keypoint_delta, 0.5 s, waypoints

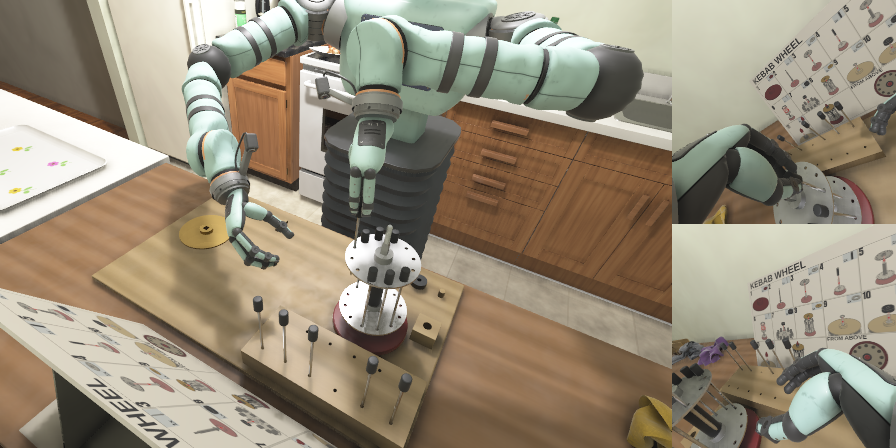R -62 391 425, 87 43 -23, -34 18 -92, 40, tips 13 13 105, 18 66 105, 3 66 105. L 53 290 412, 2 100 1, 6 -1 100, 7, tips 13 -29 105, 18 -49 105, 3 -49 106. Base. Camera 541, 5 62 78, 100 -7 0

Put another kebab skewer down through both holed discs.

R501500500t499499500i500501500m500500500 L502544501497500494497500503t500498500i500501500m500501500 B500501500
